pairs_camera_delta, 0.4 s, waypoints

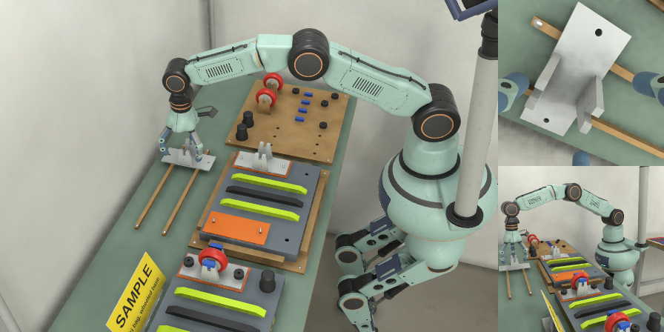R -189 -53 1548, -1 74 68, -28 65 -71, 99, tips 0 -58 147, 50 29 147, -50 29 147. Base. Camera 1074, 1 -73 -68

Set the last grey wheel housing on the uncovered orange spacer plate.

position x=+1 y=+19 z=+19 rotation rx=-0.4 ry=-0.4 rz=+0.0 grip=+1 thumb thumb_x=+0 thumb_y=+0 thumb_z=+0 index index_x=+0 index_y=+0 index_z=+0 middle middle_x=+0 middle_y=+1 middle_z=+0 | base forward=+0 left=+0 turn_left=+0.0
